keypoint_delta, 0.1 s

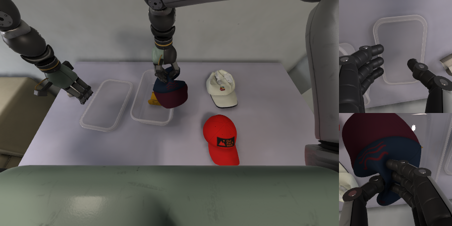R -18 407 419, 1 100 0, -99 1 11, 0, tips 0 -18 143, 23 -6 144, 0 -1 146, -23 -6 144. L -379 430 332, -1 100 0, -94 -1 34, 41, tips 0 30 145, 23 -28 147, 0 -28 147, -23 -28 147. Base. Head 0 60. Camera 1413, 0 87 50, 100 0 0

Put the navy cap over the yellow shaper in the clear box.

R461501501499500500499500501t500509497i500498499m500493497r500498498 L500500500505500498496500501t500500501i500501500m500501500r500501500 B500500500
